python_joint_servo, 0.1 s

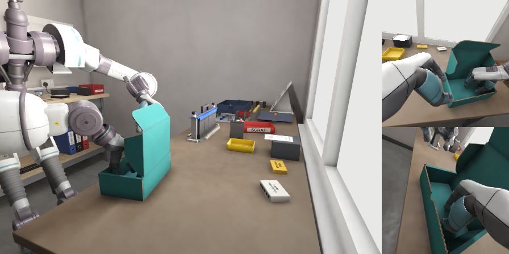R joints 87 36 -80 101 72 -51 -9, 672 34 23, 1 0 -100, 34 94 1, 17, tips 22 32 153, 23 85 154, 8 54 91. L joints 38 70 -32 136 32 -48 99, 585 200 138, 21 -63 -74, -95 -32 1, 24, tips 21 -28 153, 22 -89 154, 8 -54 92. Torso joints 471. Base. Camera 1187 -389 364, -53 81 -26, 83 55 0
right.servo_j([1.512, 0.627, -1.399, 1.765, 1.259, -0.884, -0.148])
right.gripper.move(0.017)
right.move_thumb(0.022, 0.032, 0.153)
right.move_index(0.023, 0.085, 0.154)
right.move_middle(0.008, 0.054, 0.091)
left.servo_j([0.662, 1.219, -0.562, 2.371, 0.554, -0.843, 1.720])
left.gripper.move(0.024)
left.move_thumb(0.021, -0.028, 0.153)
left.move_index(0.022, -0.089, 0.154)
left.move_middle(0.008, -0.054, 0.092)
torso.move(0.471)
base.move(0.000, 0.000, 0.000)

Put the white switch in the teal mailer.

right.servo_j([1.508, 0.627, -1.404, 1.762, 1.259, -0.886, -0.153])
right.gripper.move(0.021)
right.move_thumb(0.022, 0.030, 0.153)
right.move_index(0.023, 0.087, 0.155)
left.servo_j([0.697, 1.240, -0.580, 2.339, 0.617, -0.800, 1.641])
left.move_thumb(0.021, -0.027, 0.153)
left.move_middle(0.009, -0.054, 0.092)
torso.move(0.470)
